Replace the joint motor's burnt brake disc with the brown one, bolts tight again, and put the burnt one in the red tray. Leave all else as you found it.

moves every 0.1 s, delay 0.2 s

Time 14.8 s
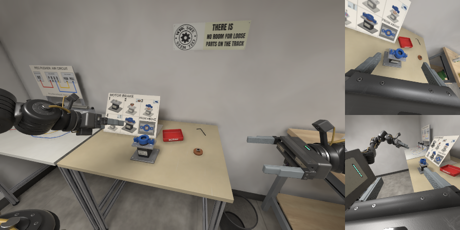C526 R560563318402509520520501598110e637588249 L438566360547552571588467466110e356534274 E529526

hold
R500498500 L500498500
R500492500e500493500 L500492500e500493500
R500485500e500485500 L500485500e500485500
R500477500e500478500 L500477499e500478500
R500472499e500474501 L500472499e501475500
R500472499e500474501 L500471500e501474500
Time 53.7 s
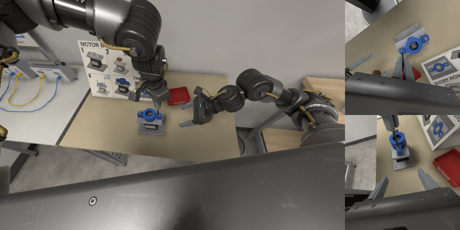C559 R510620320427568508510500599080e620590313 L485605323500600500427500568005e429514316 E492559

hold
hold
L500496500500506500500
L500492500500515500500
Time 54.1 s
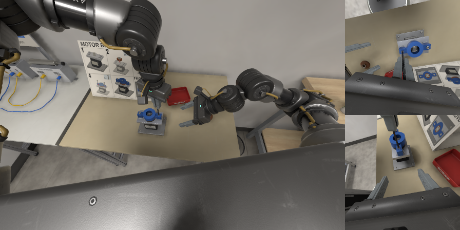C559 R510620320427568508510500599080e620590313 L485605323500600500413500549005e429515316 E492559

L500492500500532500500
L500497499500548500500e502489496
L500500499500558500500
L500500499500560500500
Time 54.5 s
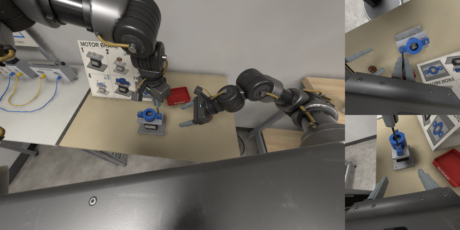C559 R510620320427568508510500599080e620590313 L485603323500600500430500571005e428513316 E492559

L500500499500560500500e503491496
L500499499500560500500
L500500499500560500500
L500500499500561500500e503490496
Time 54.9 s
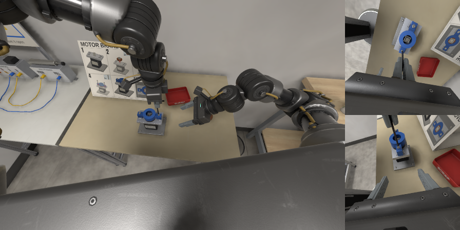C559 R510620320427568508510500599080e620590313 L485603323500600500502500600005e430509314 E492559

L499500499500561500500
L499500499500561500500
L499500500500560500500e503491495
L499500500500560500500
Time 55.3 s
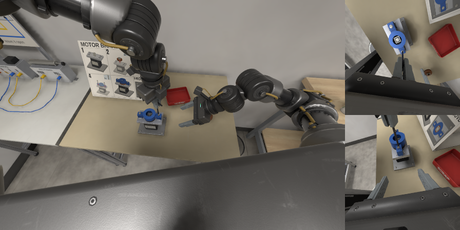C559 R510620320427568508510500599080e620590313 L485604323500600500574500567005e431506313 E492559

L500499500500560499500
L500499500500560499500e503491495
L499500500500560500500
L499500500500561500500
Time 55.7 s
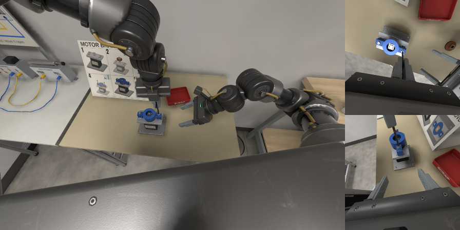C559 R510620320427568508510500599080e620590313 L485603323500600500600500493005e432503311 E492559

L500500500500561500500
L500500500500560500500e507490494
L499500500500560500500
L499499501500561500500
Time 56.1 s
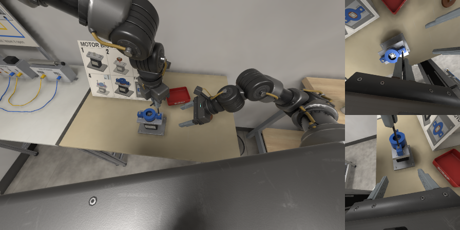C559 R510620320427568508510500599080e620590313 L485603323500600500564500423005e434500309 E492559

L500500501500560500500
L500500501500560500500e508491494
L500500500500560500500
L500500500500561500500
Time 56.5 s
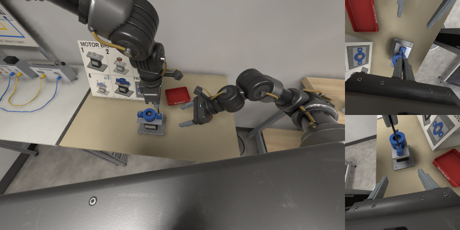C559 R510620320427568508510500599080e620590313 L485603323500600500488500401005e436496307 E492559

L500500500500560500500
L500500500499556500500e508493494
L500500500499538500500
L500499500500517500500
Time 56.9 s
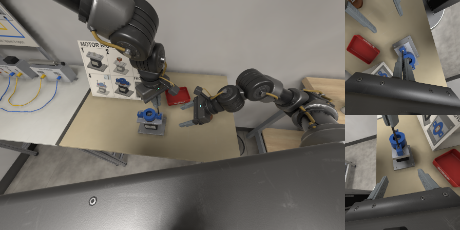C559 R510620320427568508510500599080e619590313 L485604323500600500420500440005e439493305 E492559

hold
hold
L500500500500500500500
hold
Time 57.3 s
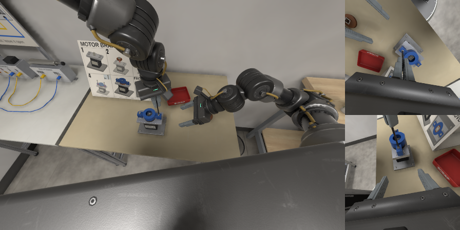C559 R510620320427568508510500599080e620590313 L485603323500600500408500461005e441491304 E492559

L500501500
L500504500
L500505500
L500506500
L500504500500488500500
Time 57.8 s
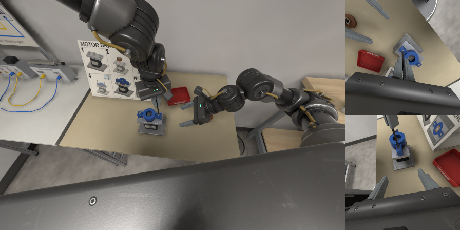C559 R510620320427568508510500599080e619590313 L485604323500600500408500461005e441492304 E492559

L500502500500466500500
L499501500500448500500
L499501500500440499500e491508506
L500501500501438499500
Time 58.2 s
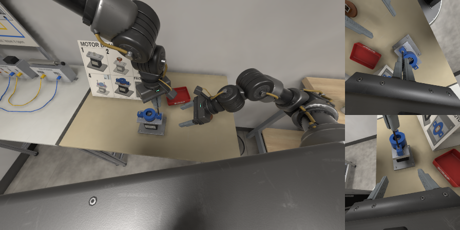C559 R510620320427568508510500599080e619590313 L485605323499600500422499437005e441494305 E492559

L500501499501437500500
L500501499500437500500
L500501500500438500500e493509506
L500501500500438500500
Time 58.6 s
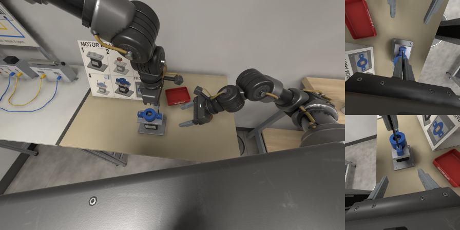C559 R510620320427568508510500599080e620590313 L485605323500600500493500400005e437497308 E492559

L501501500501438500500
L501501500501438500500e495509505
L501501501501437500500
L501501501500437499500
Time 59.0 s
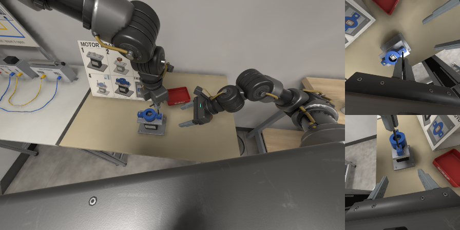C559 R510620320427568508510500599080e620590313 L485605323500600500568500427005e435500310 E492559

L500501501500437500500e495510505
L500501501500438500500
L500501501501438500500
L500501501501438500500e497508504
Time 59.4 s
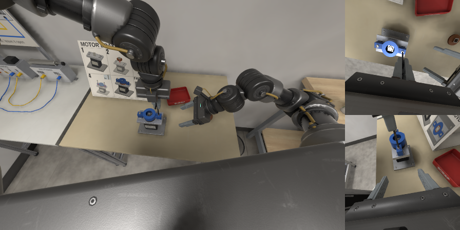C559 R510620320427568508510500599080e620590313 L485605323500600499600500501005e432504312 E492559

L500501501500438500500
L500501501500438500500
L500501501500437500500
L500501501500438500500e499508503
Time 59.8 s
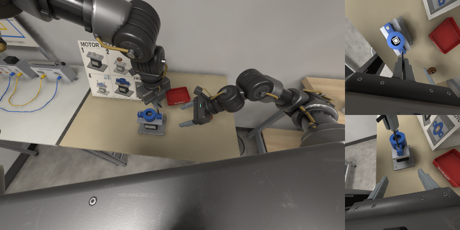C559 R510620320427568508510500599080e620590313 L485605323500600500567500574005e431507313 E492559

L500501501500438500500
L500501501500438500500
L500501501500438500500
L500501501500438500500e497510504
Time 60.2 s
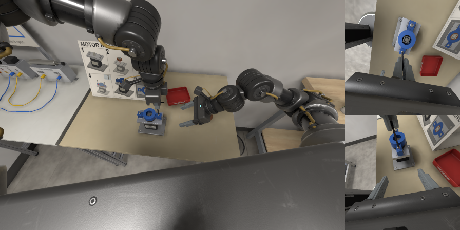C559 R510620320427568508510500599080e620590313 L485605323500600500491500600005e430510315 E492559

L500501501500438500500
L500501501501449500500
L500501501501471500500
hold
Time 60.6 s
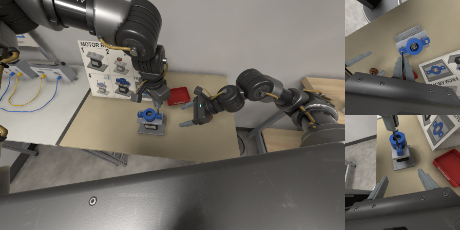C559 R510620320427568508510500599080e620590313 L485605323500600499421500561005e429514316 E492559

hold
hold
L500496501500506499500
L500493501500515500500e500490496
L500492500500532500500e501487495
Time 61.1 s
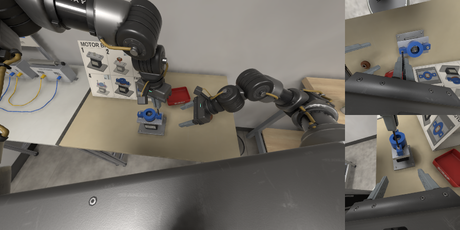C559 R510620320427568508510500599080e620590313 L485605323500600500413500549005e428515317 E492559

L500496499501548500500e503487495
L501499499500557500500
L500500499500559500500
L500500500500560500500
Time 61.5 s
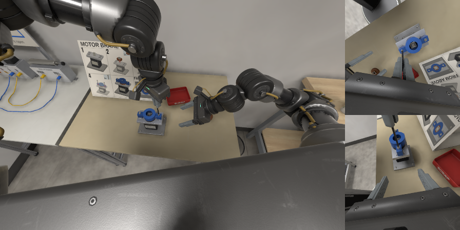C559 R510620320427568508510500599080e620590313 L485603323500600500437500578005e429511315 E492559

L500500500500560500500e503490496
L500500499500561500500
L500500498500561500500
L499500499500560500500e503491495
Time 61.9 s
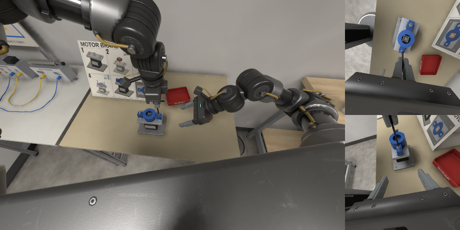C559 R510620320427568508510500599080e620590312 L486603323500600500512500599005e430509314 E492559

L499500499500560500500
L499500500500561500500
L500500499500561500500
L499500500500560500500e504490495
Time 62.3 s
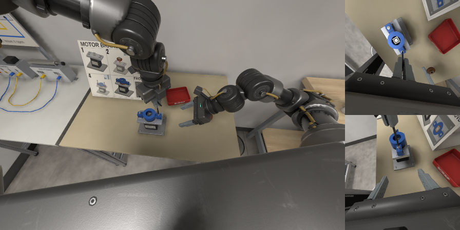C559 R510620320427568508510500599080e620590313 L485603323500600500580500560005e431505312 E492559

L499499500500559500500
L499499500500560499500
L500500500500560499500
L499500501500560500500e505490495
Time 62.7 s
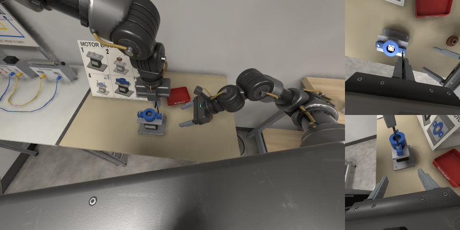C559 R510620320427568508510500599080e620590313 L485603323500600500598500483005e433501310 E492559

L499500501500561500500
L500500500500561500500
L500500500500561500500e506492494
L500500500500560500500
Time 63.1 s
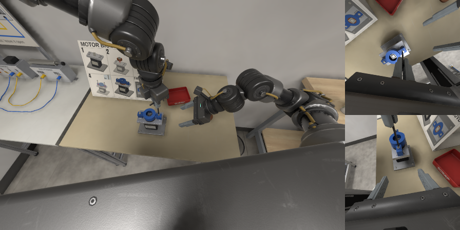C559 R510620320427568508510500599080e620590312 L485603323500600500556500417005e435499309 E492559

L500500501500560500500
L500499500500560500500e507492495
L500500500500561500500
L500500500500560500500e509491494
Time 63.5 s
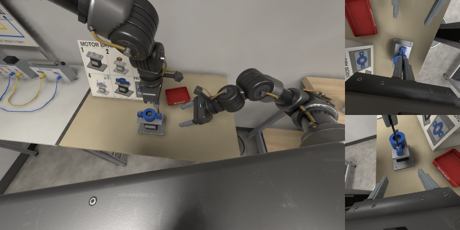C559 R510620320427568508510500599080e620590313 L485603323500600500478500402005e437495307 E492559

L500500500500557500500
L500499500500538500500
L500500500500517500500
L500500500
